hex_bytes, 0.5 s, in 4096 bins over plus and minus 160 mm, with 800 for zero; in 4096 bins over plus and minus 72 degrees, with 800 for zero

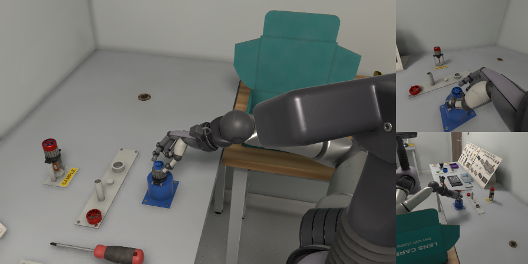R -82 565 637, -62 69 -37, -51 0 86, 21, tips 12 16 105, 13 62 106, 6 37 62, -8 34 55. Base. Camera 658, 0 60 80, 100 -1 0

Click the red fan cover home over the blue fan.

B6D77FAEC6C983791CA558067E0800800827800800800800800800800800800800
